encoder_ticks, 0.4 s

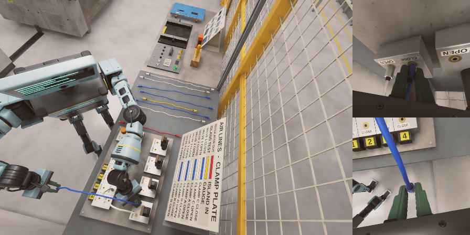R joints 133 53 -86 108 100 -85 5, 518 -225 160, 18 21 -96, 78 -63 1, 14. L joints 128 2 -108 49 75 -64 66, 760 65 78, 57 12 -81, -20 98 0, 15. Torso joints 355. Base. Camera 867 103 1062, -39 35 -85, 52 85 11
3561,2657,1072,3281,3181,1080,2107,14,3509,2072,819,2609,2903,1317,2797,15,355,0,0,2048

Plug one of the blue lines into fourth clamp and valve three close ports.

3561,2655,1072,3278,3181,1080,2105,0,3492,2068,817,2600,2897,1327,2797,0,355,0,0,2048
